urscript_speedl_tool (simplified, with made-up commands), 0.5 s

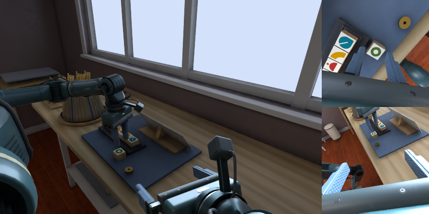R 19 278 280, -39 40 83, 91 2 42, 110. L -144 409 617, 6 100 -4, -46 0 -89, 40. Base. Camera 502, 0 41 91, 100 0 0

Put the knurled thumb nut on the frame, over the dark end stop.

right: speedl(in_tool([0.000, 0.000, 0.000, 0.00, 0.00, 0.00]), a=5)
right: rq_move(0)
left: speedl(in_tool([0.113, 0.092, 0.046, 0.02, -0.13, -0.25]), a=5)
left: rq_move(161)
set_base([0.000, 0.000, 0.000])
